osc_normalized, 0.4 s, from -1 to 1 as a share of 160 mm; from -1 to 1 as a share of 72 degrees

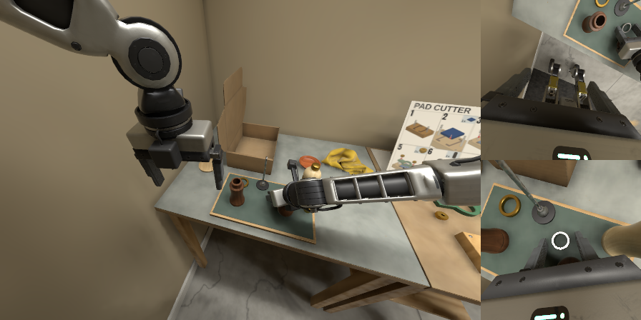R 465 -100 31, 53 19 -83, 34 -94 0, 54. L 319 121 267, 0 0 -100, 0 -100 0, 110. Base. Camera 123 6 508, 74 5 -67, 7 -100 0

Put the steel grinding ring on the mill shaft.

[0.000, 0.001, -0.004, -0.001, 0.007, 0.000, 0.58, 0.000, 0.000, 0.000, 0.000, 0.000, 0.000, -1.00, 0.000, 0.000, 0.000]
